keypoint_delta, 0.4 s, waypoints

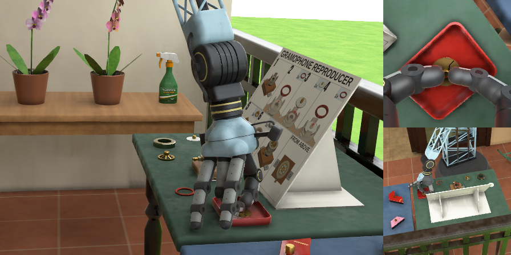R 120 438 1046, 22 96 -19, -53 -5 -85, 3, tips 0 -16 158, 30 120 162, 0 11 160, -30 117 162. Camera 453, 1 26 96, 100 -5 0

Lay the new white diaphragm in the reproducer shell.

R499478502504500506498500495t500498500i500504496m500504499r500506495
